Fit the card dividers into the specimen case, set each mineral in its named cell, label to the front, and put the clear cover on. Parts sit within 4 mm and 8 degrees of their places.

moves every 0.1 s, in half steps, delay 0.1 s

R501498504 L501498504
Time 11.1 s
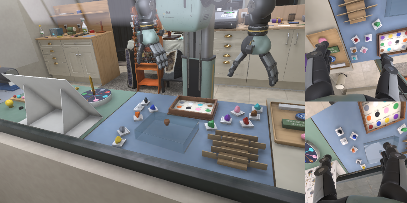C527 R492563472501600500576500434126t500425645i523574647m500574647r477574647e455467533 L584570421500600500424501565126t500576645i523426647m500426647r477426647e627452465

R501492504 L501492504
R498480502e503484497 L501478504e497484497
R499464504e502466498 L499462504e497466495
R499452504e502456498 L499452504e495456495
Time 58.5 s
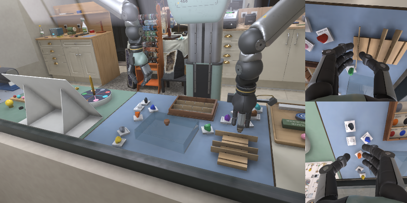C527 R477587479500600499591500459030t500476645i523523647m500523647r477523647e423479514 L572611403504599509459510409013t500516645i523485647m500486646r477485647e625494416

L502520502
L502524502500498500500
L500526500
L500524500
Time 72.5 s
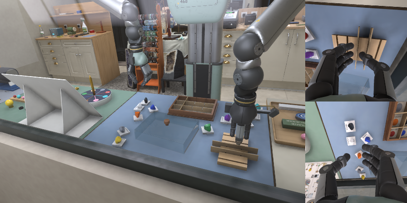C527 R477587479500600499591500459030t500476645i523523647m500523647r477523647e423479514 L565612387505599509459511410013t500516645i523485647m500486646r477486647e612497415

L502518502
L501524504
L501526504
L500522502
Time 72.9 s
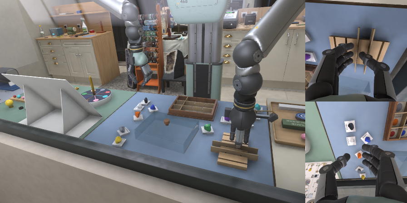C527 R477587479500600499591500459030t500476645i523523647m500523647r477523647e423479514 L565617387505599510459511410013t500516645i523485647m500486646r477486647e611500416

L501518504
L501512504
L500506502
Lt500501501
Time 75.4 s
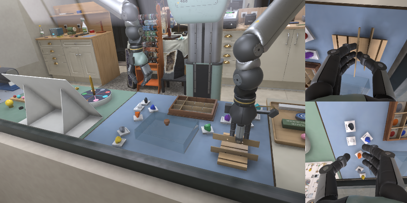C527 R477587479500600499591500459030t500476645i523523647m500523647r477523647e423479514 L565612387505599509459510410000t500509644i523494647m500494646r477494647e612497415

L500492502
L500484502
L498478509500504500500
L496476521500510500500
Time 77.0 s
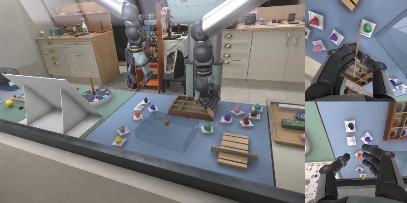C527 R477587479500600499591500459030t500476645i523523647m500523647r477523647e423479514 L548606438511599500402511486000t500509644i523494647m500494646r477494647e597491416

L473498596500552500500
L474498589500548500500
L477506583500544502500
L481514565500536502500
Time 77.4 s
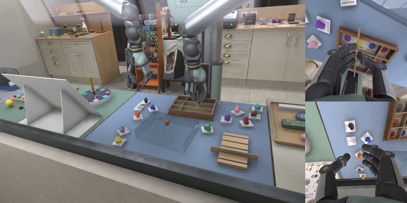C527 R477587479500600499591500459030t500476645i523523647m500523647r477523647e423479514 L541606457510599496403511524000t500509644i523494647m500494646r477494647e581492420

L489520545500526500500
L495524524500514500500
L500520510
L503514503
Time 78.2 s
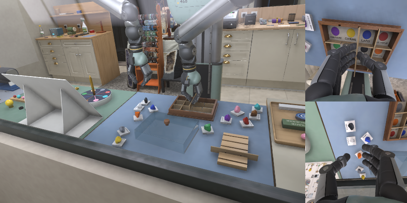C527 R477587479500600499591500459030t500476645i523523647m500523647r477523647e423479514 L539613466510599495409511539000t500509644i523494647m500494646r477494647e571498425

L502504500506504491500
L500506500507502492500
L500504500505500497500
L504502499
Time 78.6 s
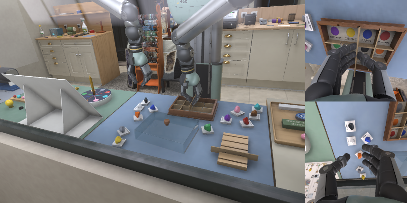C527 R477587479500600499591500459030t500476645i523523647m500523647r477523647e423479514 L539614466515599498410514541000t500509644i523494647m500494646r477494647e570499425

L506502499502498500500
L506502499
L506500499500496500500i500508497r500510495
L506500501498498500500
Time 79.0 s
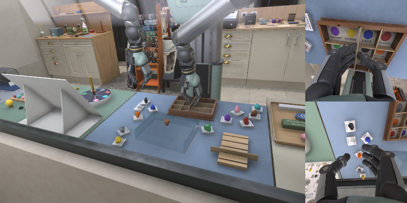C527 R477587479500600499591500459030t500476645i523523647m500523647r477523647e423479514 L539614465515599500410514540000t500509644i523495647m500494646r477493647e571499425

L505502503496500501500
L503502503495502503500
L501502504495504503500
L501504504495502503500
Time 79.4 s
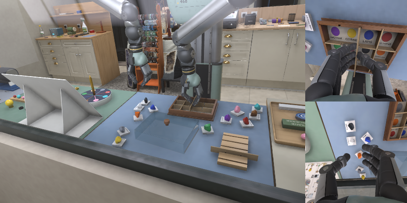C527 R477587479500600499591500459030t500476645i523523647m500523647r477523647e423479514 L539615465514599497410514540000t500509644i523494647m500494646r477494646e570500425

L503504503495500503500
L503500503496498501500
L500500502
L500500502500496500500
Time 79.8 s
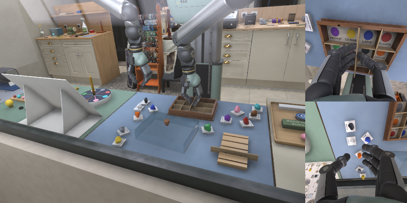C527 R477587479500600499591500459030t500476645i523523647m500523647r477523647e423479514 L539615466512599493409514540000t500509644i523494647m500494646r477494646e569500426

L500500502500494500500
hold
hold
L502502502500502502500
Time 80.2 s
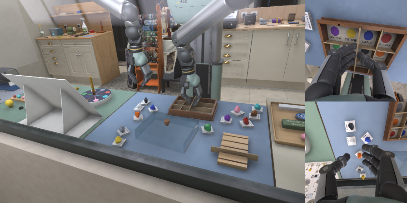C527 R477587479500600499591500459030t500476645i523523647m500523647r477523647e423479514 L539615466513599494408514537000t500509644i523495647m500494646r477494646e569501426

L504502501500504502500
hold
hold
L502498502
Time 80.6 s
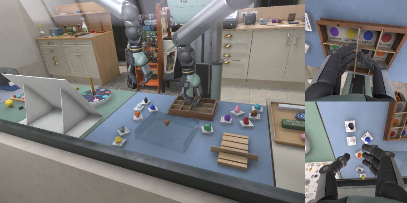C527 R477587479500600499591500459030t500476645i523523647m500523647r477523647e423479514 L539616466512599494409514539000t500509644i523494647m500494646r477494646e569501426

L502494502
L502488502
L502486502
L502488502
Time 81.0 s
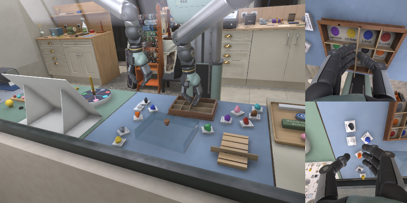C527 R477587479500600499591500459030t500476645i523523647m500523647r477523647e423479514 L539614466512599494409514539000t500509644i523494647m500494646r477494646e569500426

L502490502i500509495r500509497
hold
hold
hold
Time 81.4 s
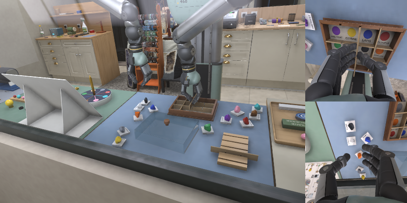C527 R477587479500600499591500459030t500476645i523523647m500523647r477523647e423479514 L539613466512599494409514539000t500509644i523495647m500494646r477494647e569499426

hold
hold
L504498499
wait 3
L502502498505498495500
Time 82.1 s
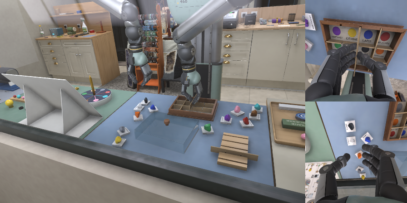C527 R477587479500600499591500459030t500476645i523523647m500523647r477523647e423479514 L539613466512599494409514539000t500509644i523495647m500494646r477494647e569499425

L501506496512498491500
L501506496513498493500
L502504498507498496500
L500504500503500497500
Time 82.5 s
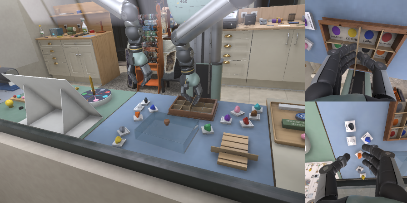C527 R477587479500600499591500459030t500476645i523523647m500523647r477523647e423479514 L539614465517599501409515539000t500509644i523495647m500494646r477494647e571499425

L498502502i500508497r500510495
L498502502500502500500
L498500502500504502500
L500500502498502502500
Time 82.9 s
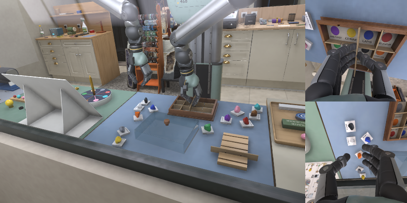C527 R477587479500600499591500459030t500476645i523523647m500523647r477523647e423479514 L538614465518598502409516539000t500509644i523494647m500494646r477494647e570500425

L502500502
L505502503494498501500
L505504503493496504500
L505504503495498503500
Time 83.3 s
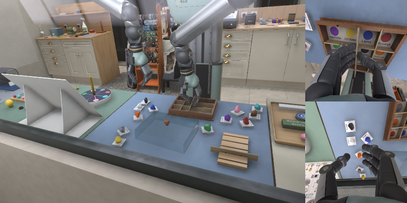C527 R477587479500600499591500459030t500476645i523523647m500523647r477523647e423479514 L538615465517599500409516539000t500509644i523494647m500494646r477495646e570500426

L504502501495500503500
L504500501
L506500501498504500500
hold
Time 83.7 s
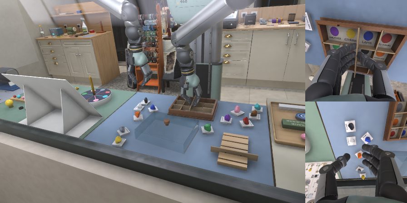C527 R477587479500600499591500459030t500476645i523523647m500523647r477523647e423479514 L539616465515599496409515538000t500509644i523494647m500494646r477494646e569501426

L504500501500504500500
L504500499
hold
L502502502498498500500
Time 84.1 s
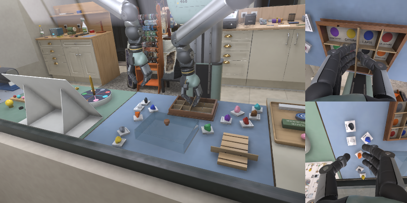C527 R477587479500600499591500459030t500476645i523523647m500523647r477523647e423479514 L539616465515599496410515541000t500509644i523494647m500494646r477495646e569501426

L500502502498496500500
hold
hold
hold
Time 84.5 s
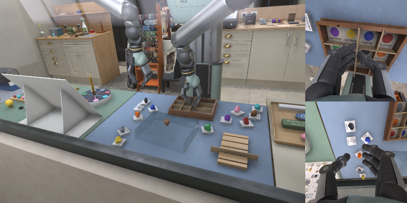C527 R477587479500600499591500459030t500476645i523523647m500523647r477523647e423479514 L539616465515599495409516539000t500509644i523494647m500494646r477494646e569501426

L502504502
L502508502
L500514502
L500518502498500498500
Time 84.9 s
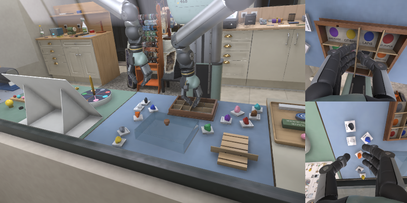C527 R477587479500600499591500459030t500476645i523523647m500523647r477523647e423479514 L539618465515599495409516539000t500509644i523494647m500494646r477494647e569502427

L502516502
L502512502498498500500
hold
hold
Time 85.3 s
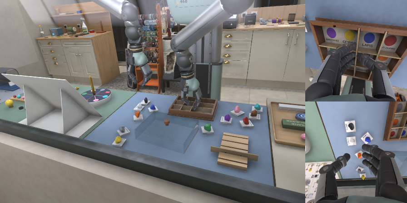C527 R477587479500600499591500459030t500476645i523523647m500523647r477523647e423479514 L539620465516599494409517539000t500509644i523494647m500494646r477494647e567504428

L502502502500500500500t500491496i500507497m500505498r500507497
Lt500497499i500502499m500502499r500502499
Lt500501500i500499500m500499500r500499500
hold
Lt500501500i500499500m500499500
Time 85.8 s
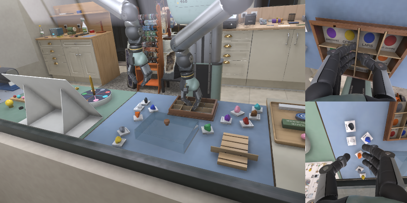C527 R477587479500600499591500459030t500476645i523523647m500523647r477523647e423479514 L539621465516599494409517539000t500510644i523493647m500492646r477492647e567504428

Lt500501500m500499500r500499500
Lt500503500i500497500m500497500r500497500
Lt500506500i500494499m500494500r500492499
Lt500507500i500493499r500494499
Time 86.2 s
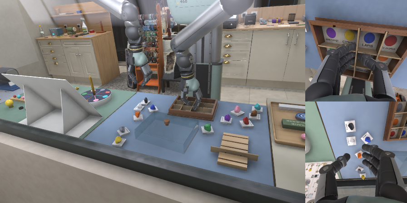C527 R477587479500600499591500459030t500476645i523523647m500523647r477523647e423479514 L539621465516599494409517539004t500512644i523491647m500491646r477491647e567505428

Lt500504501r500496500
Lt500501500i500497500
L502490500t500499500
L502480500t500499500
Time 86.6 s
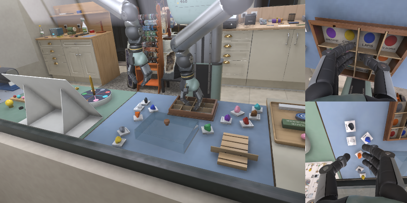C527 R477587479500600499591500459030t500476645i523523647m500523647r477523647e423479514 L539621465516599494409517538013t500517644i523485646m500486646r477485646e567505428

L503466495500498500500
L507458484500492500500
L512460461500480500500
L519466435500468502500e556464468
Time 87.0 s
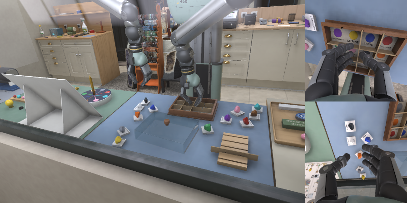C527 R477587479500600499591500459030t500476645i523523647m500523647r477523647e423479514 L539613463516599495408517534012t500516644i523485646m500486646r477485647e569500426

L526478409500454502500e576470463
L530490391500444502500e591480464
L532498383500438502500e588492473
L533500378500436502500e584496480
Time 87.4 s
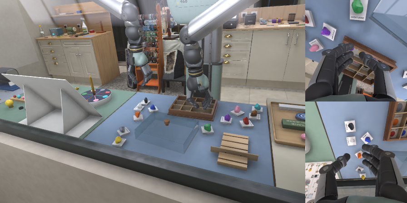C527 R477587479500600499591500459030t500476645i523523647m500523647r477523647e423479514 L545610442515599501401515499012t500516644i523485646m500486646r477485647e585494419

L533500378498438502500e573496487
L533500378498438502500e561500491
L531498379498438502500e550504495
L533500378498436502500e536508498
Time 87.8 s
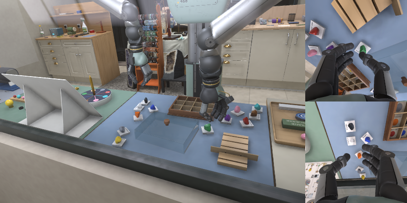C527 R477587479500600499591500459030t500476645i523523647m500523647r477523647e423479514 L552610415511599507413513453012t500516644i523485646m500486646r477485647e601493415

L532500383497438503500
L531500387496440501500
L530502400498448500500
L522504422498458500500
